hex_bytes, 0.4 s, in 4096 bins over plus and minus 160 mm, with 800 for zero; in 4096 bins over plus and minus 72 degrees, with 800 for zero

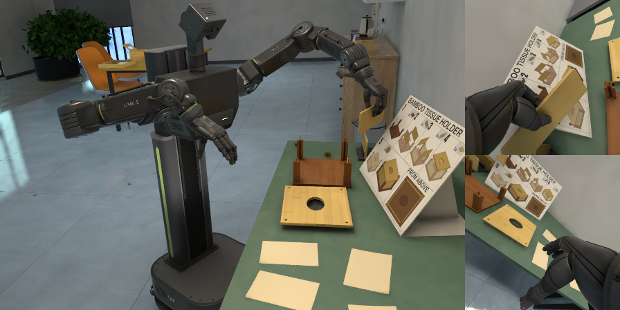R -65 385 962, 1 100 0, 94 -1 -35, 81, tips 13 -10 103, 18 89 104, 3 90 105, -11 90 102, -24 88 86. L 443 378 1259, 0 100 0, -60 0 80, 2, tips 12 -30 105, 17 -45 106, 3 -44 105, -11 -41 103, -23 -40 91. Base. Camera 592, -2 37 93, 100 6 0

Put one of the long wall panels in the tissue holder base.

7F88118098008008000008008008008008008008008008008008008008008008007FE7EE80C803802800FF78008008008008008008008008008008008008008008007C982B7D9
